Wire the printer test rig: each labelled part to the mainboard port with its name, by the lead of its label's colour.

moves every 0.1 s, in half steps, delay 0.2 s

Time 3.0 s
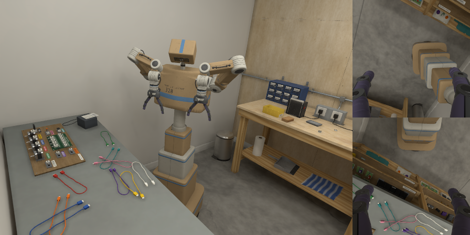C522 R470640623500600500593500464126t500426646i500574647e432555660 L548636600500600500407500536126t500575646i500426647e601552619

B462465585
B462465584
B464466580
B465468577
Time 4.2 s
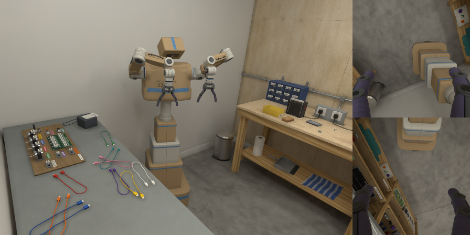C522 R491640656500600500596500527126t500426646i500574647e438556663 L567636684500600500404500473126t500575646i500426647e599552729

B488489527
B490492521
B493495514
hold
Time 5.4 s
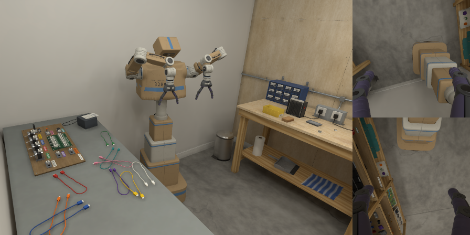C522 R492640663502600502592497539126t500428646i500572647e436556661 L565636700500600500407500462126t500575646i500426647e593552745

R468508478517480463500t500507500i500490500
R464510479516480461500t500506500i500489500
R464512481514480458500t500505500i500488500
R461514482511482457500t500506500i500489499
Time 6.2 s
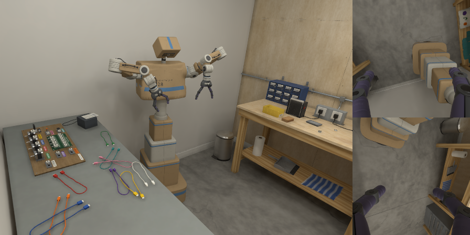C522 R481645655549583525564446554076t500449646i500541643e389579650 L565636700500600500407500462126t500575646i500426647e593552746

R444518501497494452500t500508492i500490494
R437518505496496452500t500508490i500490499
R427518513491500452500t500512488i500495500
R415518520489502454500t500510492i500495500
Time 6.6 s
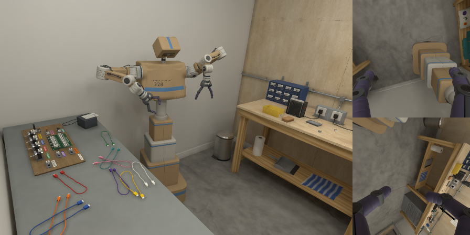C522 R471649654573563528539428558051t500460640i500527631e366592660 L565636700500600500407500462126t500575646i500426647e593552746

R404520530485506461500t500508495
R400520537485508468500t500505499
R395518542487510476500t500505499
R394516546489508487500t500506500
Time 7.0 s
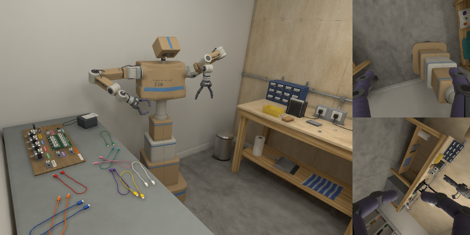C522 R452652658589540521518425564033t500472630i500522631e347601682 L564636700500600500407500462126t500575646i500426647e593552745

R393514550488508497500t500505499i500497499
R394512552491506504500t500503500i500499500e477490610
R393512556491502510500t500502499i500494498e484482599
R397512557490498514500t500500501i500501500
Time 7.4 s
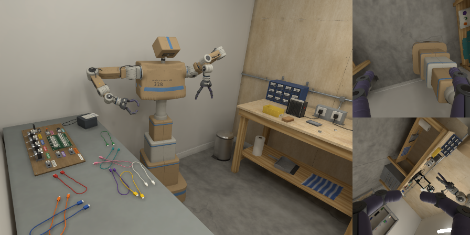C522 R430656667593534512517430569025t500478630i500520630e339599707 L565636700500600500407500462126t500575646i500426647e593552745

R397510557489496518500
R399508557486492521500i500503501
R397510559482486524500
R399510557480482524500t500500499
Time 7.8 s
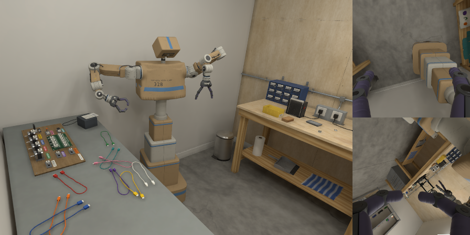C522 R407659678590544508524437574024t500479631i500519630e339590723 L565636700500600500407500462126t500575646i500426647e593552745

R398508555477476525500
R394508554475470527500e514440493
R392508552471462526500
R395508548469456523500
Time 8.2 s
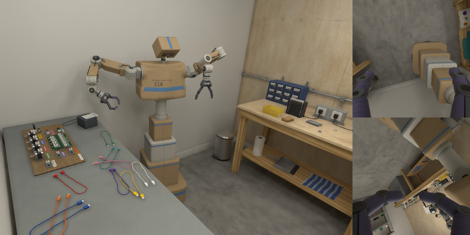C522 R385661690579560511522455586025t500479630i500520631e342577725 L565636700500600500407500462126t500575646i500426647e593552745

R391508549468450521500
R394510546470446519500
R392510545474442520500
R395510542479442519500
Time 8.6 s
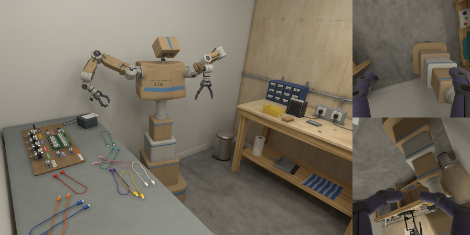C522 R362664700564574518499478597025t500479630i500520631e345567718 L565636700500600500407500462126t500575646i500426647e593552745

R395510542481440518500
R393512539485438517500
R394512538490438516500
R397514534492440515500
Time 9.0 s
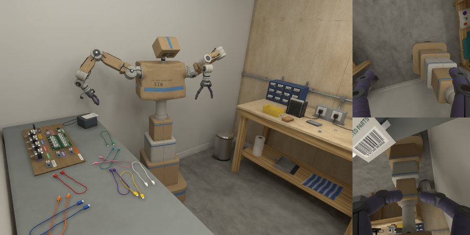C522 R340666709545585528461490591025t500479630i500520631e347565708 L565636700500600500407500462126t500575646i500426647e593552745

R406524530495446511500
R421540526498454510500
R448562518500468508500
R473580510500482506500
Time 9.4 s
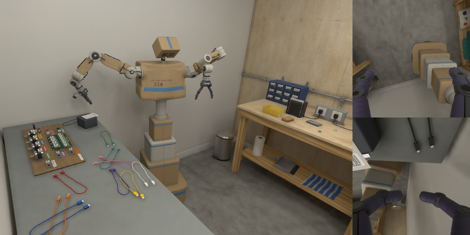C522 R319670715525589538429490570025t500479630i500520631e346570700 L565636700500600500407500462126t500575646i500426647e593552745

R493588502
R500578500500498502500
R502556500
R501534502
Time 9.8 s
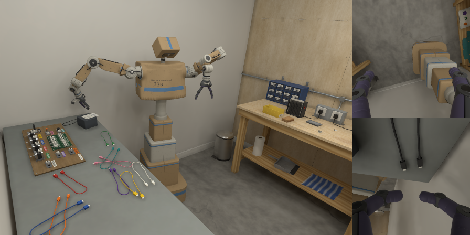C522 R313686717518590541422488561025t500479630i500520631e343583697 L564636700500600500407500462126t500575646i500426647e593552745

R503516503
hold
hold
hold
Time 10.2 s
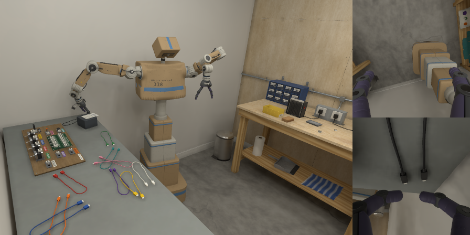C522 R313693717517590541421488561025t500479630i500520631e342586696 L565636700500600500407500462126t500575646i500426647e593552745

hold
hold
R500494506
hold
hold
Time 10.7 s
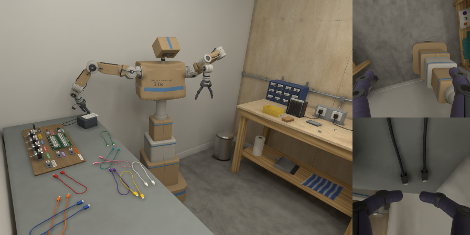C522 R313693717517590540422488561025t500479630i500520631e342586696 L564636700500600500407500462126t500575646i500426647e593552745

hold
R514510510496492493500
R527524515493482488500
R531530518491478485500e494516509
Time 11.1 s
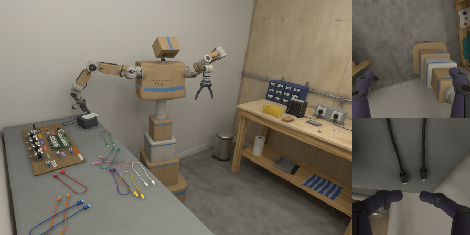C522 R314693718518590540420490559025t500479630i500520631e342586697 L565636700500600500407500462126t500575646i500426647e593552745

R527528517493480488500
R518524511494488492500
R509520506
R501514502
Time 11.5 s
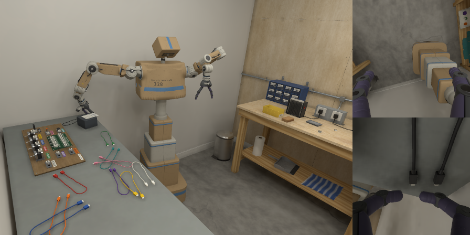C522 R319700720521590538412500548025t500479630i500520631e341589698 L565636700500600500407500462126t500575646i500426647e593552745

R500508502500500500500
R497502495
R495498488
R491498485
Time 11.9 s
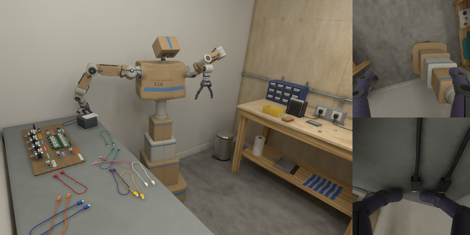C522 R319702720521590538412500548025t500479630i500520631e341592697 L564636700500600500407500462126t500575646i500426647e593552745

R489498485
R491498487
R490498491
R489498493
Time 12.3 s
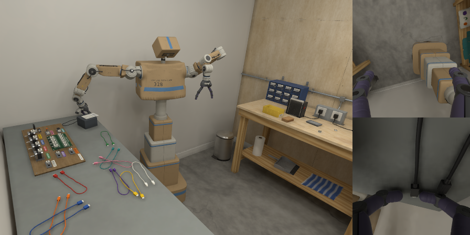C522 R317702717521590538412500548025t500479630i500520631e341593696 L565636700500600500407500462126t500575646i500426647e593552745

R491498496
R495498497
hold
hold
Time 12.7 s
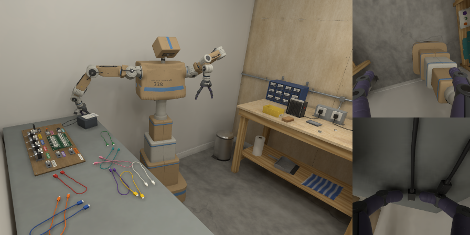C522 R315703715521590538412500548025t500479630i500520631e342595695 L565636700500600500407500462126t500575646i500426647e593552745

hold
Rt500505500i500495500
hold
Ri500495500
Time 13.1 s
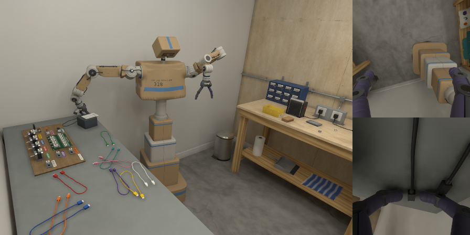C522 R315703715521590538412500548023t500480630i500520631e342595695 L565636700500600500407500462126t500575646i500426647e593552745

Rt500503500i500495500
Ri500495500
Rt500503500i500495500
Rt500503500i500495500
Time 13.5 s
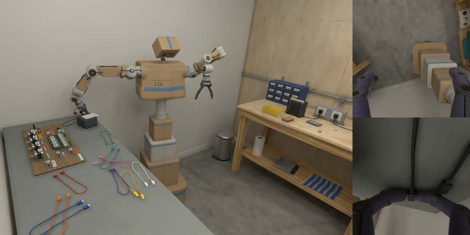C522 R315703715521590538412500548012t500485630i500514631e342595695 L565636700500600500407500462126t500575646i500426647e593552745

Rt500499500i500499500
Rt500505497i500491495
Rt500511493i500482488
Rt500513491i500480485
Rt500509495i500485491
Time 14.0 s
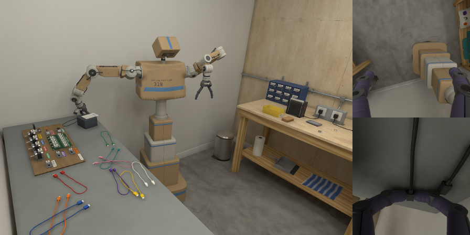C522 R315703715521590538412500548007t500486629i500510630e342595695 L565636700500600500407500462126t500575646i500426647e593552745

Rt500505497i500490494
hold
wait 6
R501486504
R501472502
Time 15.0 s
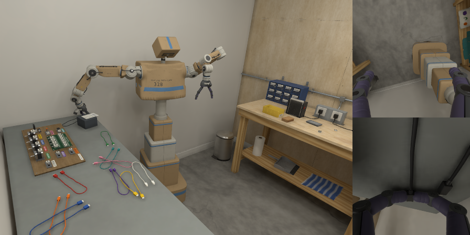C522 R315703715521590538412500548007t500487629i500510630e342595695 L565636700500600500407500462126t500575646i500426647e593552745

R500446502500502500500
R500424500500506500500
R498406493498520501500t500507496i500489493
R496402483497536503500t500508495i500487491
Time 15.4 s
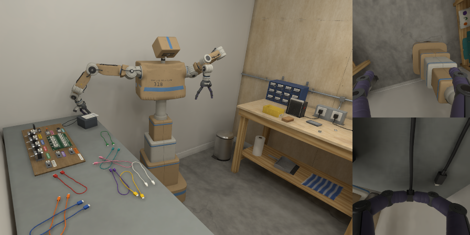C522 R315693715521590538413500550007t500487629i500510630e342586697 L564636700500600500407500462126t500575646i500426647e593552745

R492402473497554505500t500510494i500484490
R492412467497562505500t500511493i500482488
R492414465495568503500t500513492i500480486
R494416466496570501500t500514491i500478484
